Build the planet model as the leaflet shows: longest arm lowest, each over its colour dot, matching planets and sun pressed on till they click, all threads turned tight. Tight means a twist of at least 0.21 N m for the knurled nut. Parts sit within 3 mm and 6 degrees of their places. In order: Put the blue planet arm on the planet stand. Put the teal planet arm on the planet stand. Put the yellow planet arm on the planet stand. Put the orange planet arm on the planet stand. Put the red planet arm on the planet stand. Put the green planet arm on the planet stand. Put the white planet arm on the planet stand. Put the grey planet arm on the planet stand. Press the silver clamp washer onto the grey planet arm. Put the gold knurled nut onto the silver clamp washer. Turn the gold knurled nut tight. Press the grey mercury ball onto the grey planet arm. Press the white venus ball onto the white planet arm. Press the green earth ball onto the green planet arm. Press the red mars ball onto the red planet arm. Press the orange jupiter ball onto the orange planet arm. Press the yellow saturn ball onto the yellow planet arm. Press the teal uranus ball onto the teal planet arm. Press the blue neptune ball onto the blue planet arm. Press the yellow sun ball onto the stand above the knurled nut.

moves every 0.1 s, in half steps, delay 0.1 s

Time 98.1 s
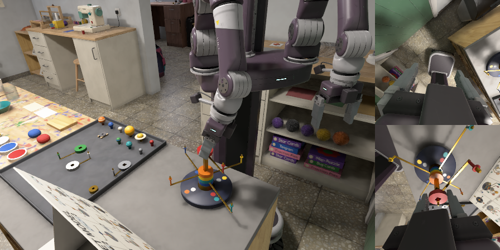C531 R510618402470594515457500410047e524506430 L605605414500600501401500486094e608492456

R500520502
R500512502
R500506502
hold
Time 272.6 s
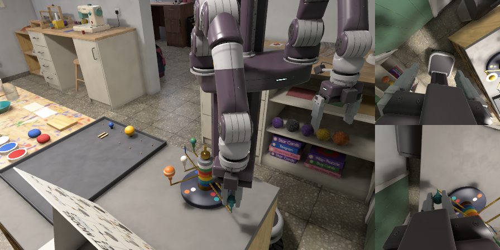C531 R524632367500600500405500530022e522526416 L605605414500600501401500486094e608492456

R500520502
R500520502
hold
R499516502
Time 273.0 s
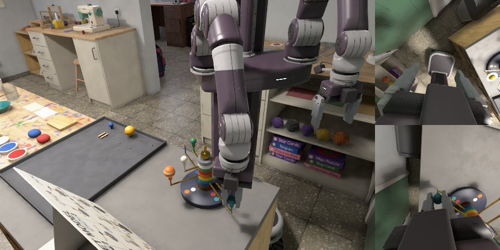C531 R524633367499600500405500530022e522527415 L606605414500600501401500486094e608492455

R499508502
R500500502
R500496502
R500496502
hold
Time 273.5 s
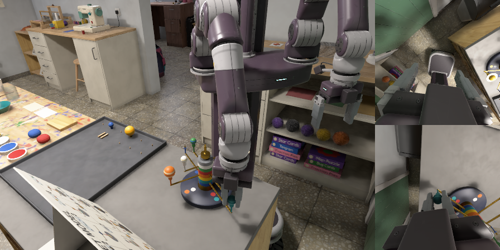C531 R524633367500600500405500530022e522526416 L605605413500600501401500486094e608492456

hold
R500496502500500500512
hold
hold
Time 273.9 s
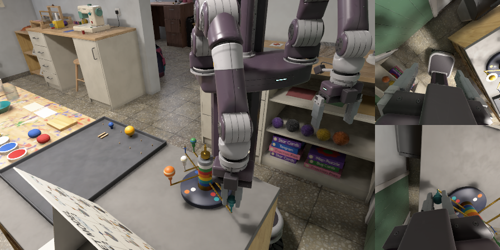C531 R524632367500600500405500530034e522526416 L605605414500600501401500486094e608492456

hold
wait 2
R500486502500500500503
R499468504
R489438515
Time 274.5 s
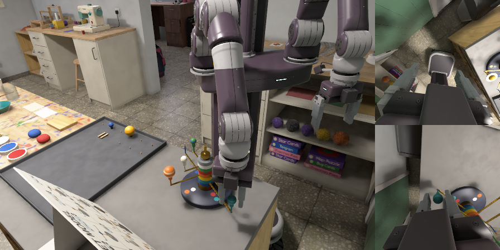C531 R524631367500600500405500530037e522524417 L605605414500600501401500486094e608492456

R474418531502500500500
R453414554504500499500
R434428577506500499500
R421454594506500499500
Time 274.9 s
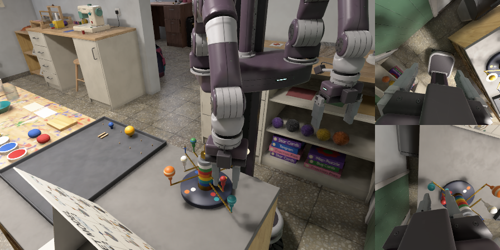C531 R517615375500600501405500530037e517508426 L606605414500600501401500486094e608492456

R415476602508500498500
R411490605508500498500
R410496607508500500500
R412498607508500500500
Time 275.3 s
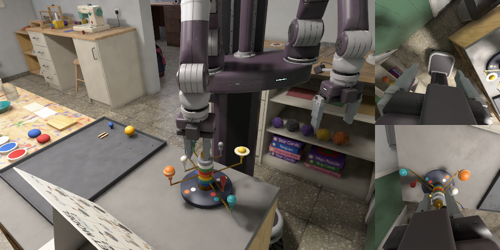C531 R499611396502600504405501530037e506500438 L605605414500600501401500486094e608492456

R412498607508500500500
R412500607508500500500
R412500607506500501500
R412498607506500501500
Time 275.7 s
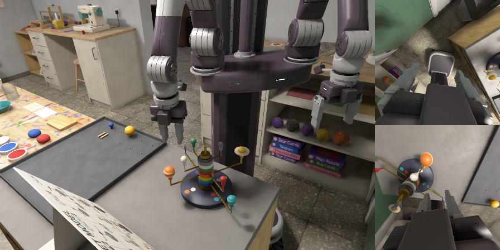C531 R483611414503600508404501530037e499497445 L605605414500600501401500486094e608492456

R412498609508500500500
R412498607508500500500
R412498607508500500500
R412498609508500500500
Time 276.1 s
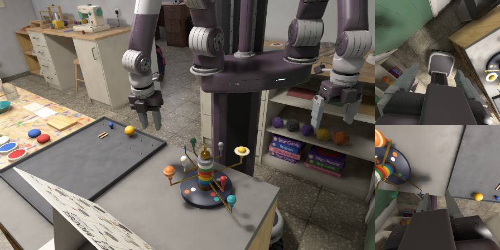C531 R462611438505599512405501530037e485496458 L605605414500600501401500486094e608492455

R410500609508500500500
R412500607509500502500
R412500607509500502500
R412502607506500501500
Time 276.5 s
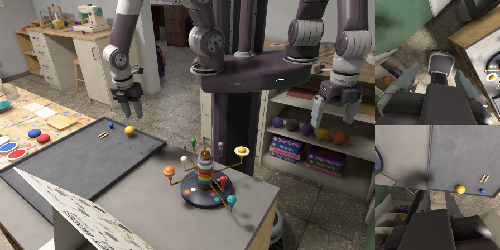C531 R444611460506599516405501530037e475498467 L605605414500600501401500486094e608492455

R414508606508500500500
R415528604
R419550601508500500500
R423570594
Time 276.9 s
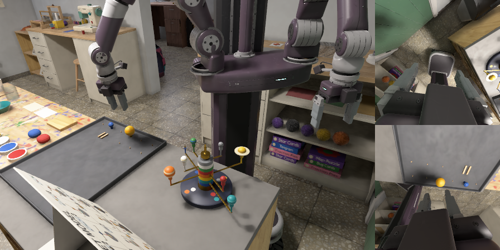C531 R426615481507598519405501530037e461507477 L605605414500600501401500486094e608492456

R430582588507498503500
R433586583507498503500
R440582576
R454566560504500501500
